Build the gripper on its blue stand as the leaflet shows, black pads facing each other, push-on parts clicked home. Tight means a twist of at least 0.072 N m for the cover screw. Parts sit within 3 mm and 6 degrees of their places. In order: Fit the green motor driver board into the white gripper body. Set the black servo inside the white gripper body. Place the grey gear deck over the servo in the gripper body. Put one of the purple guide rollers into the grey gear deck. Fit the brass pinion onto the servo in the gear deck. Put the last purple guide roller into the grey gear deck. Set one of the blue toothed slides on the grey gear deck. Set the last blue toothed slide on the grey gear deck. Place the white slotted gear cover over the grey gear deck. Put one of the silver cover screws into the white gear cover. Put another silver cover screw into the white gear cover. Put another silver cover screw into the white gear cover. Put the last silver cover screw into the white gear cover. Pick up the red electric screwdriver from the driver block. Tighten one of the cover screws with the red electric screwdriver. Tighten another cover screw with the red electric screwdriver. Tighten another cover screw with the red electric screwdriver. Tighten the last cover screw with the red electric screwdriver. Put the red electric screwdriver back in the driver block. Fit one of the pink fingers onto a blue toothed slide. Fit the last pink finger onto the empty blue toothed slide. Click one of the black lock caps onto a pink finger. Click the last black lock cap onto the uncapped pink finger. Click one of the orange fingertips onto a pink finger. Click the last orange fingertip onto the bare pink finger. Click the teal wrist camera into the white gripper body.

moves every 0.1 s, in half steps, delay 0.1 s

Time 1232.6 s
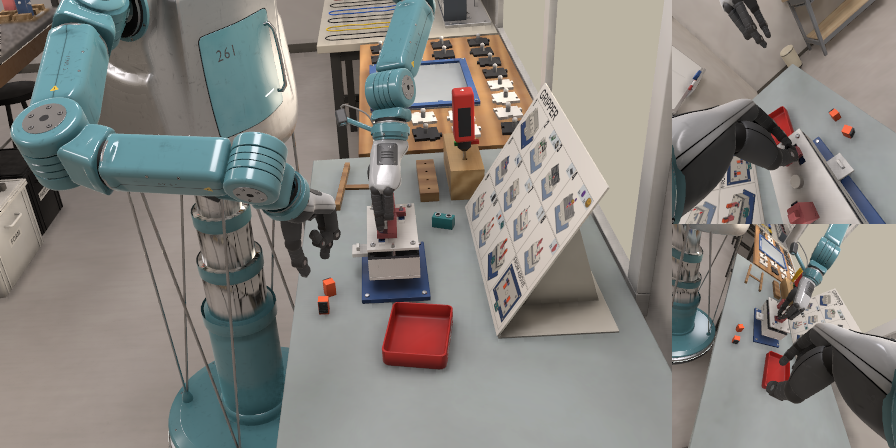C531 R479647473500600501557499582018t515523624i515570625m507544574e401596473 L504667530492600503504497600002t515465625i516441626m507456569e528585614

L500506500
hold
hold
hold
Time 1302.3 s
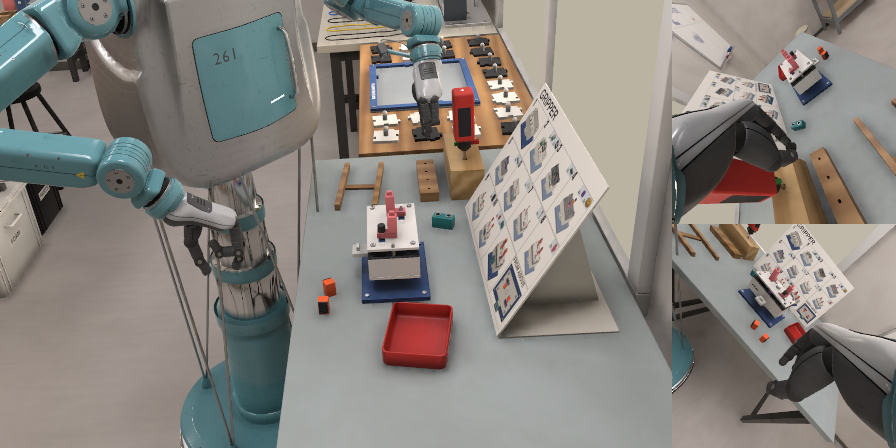C531 R440663499500600500599500515018t515524625i515570626m506543574e348596496 L533663612500600500490500599002t515465624i516440625m507456570e497613698

L498500501 B493494544
B492492555
B491491559
B491491556
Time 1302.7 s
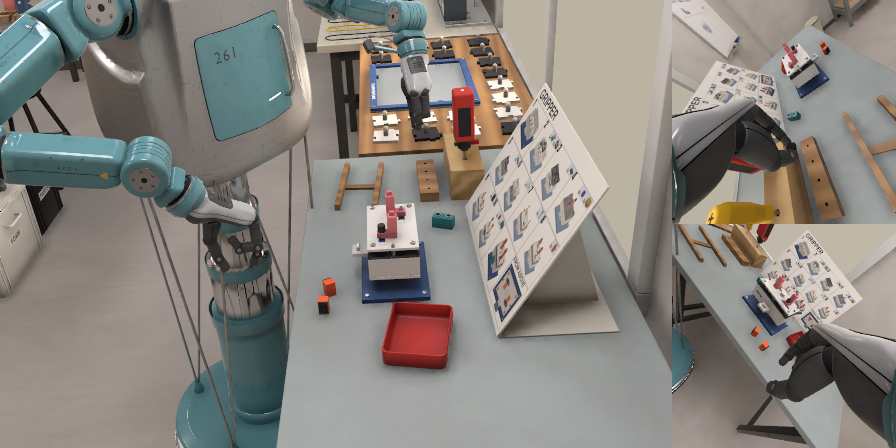C531 R450663502500600500596500528018t515524625i515570626m506543574e361596485 L526663626500600500476500597002t515465624i516440625m507456570e476613708

B493493546
B496496530
hold
hold
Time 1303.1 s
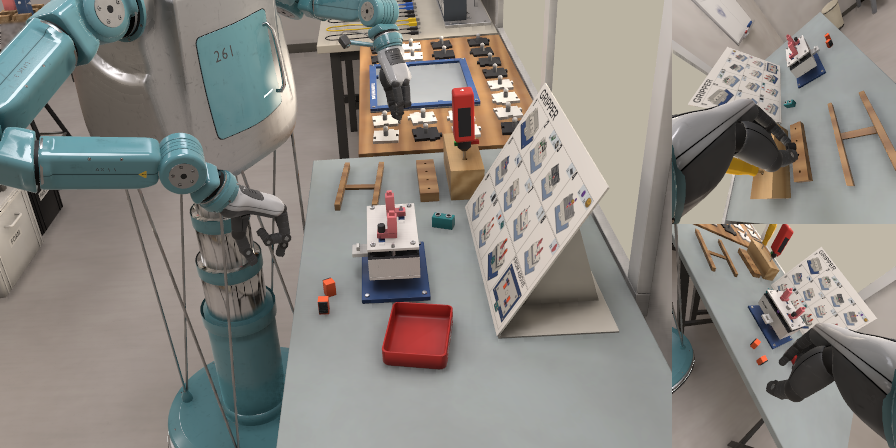C531 R458663505500600500592500540018t515524625i515570626m506543574e370596479 L519663638500600500464500593002t515465624i516440625m507456570e462613712

Lt499497500i500503500m500500499
hold
hold
hold
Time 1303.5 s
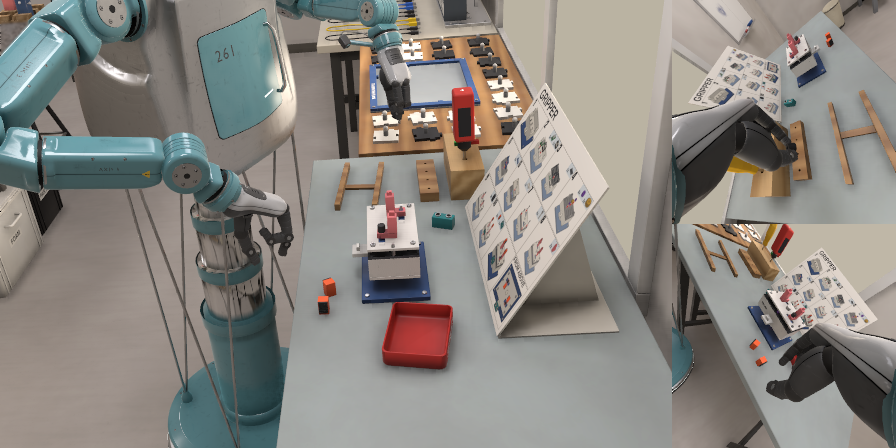C531 R458663505500600500592500539018t515524625i515570626m506543574e369596479 L519663638500600500465500594002t514465624i515440626m507456569e463613712

L499502498
L489508485498500507500
L479516467494500514500
L470524449490500522500
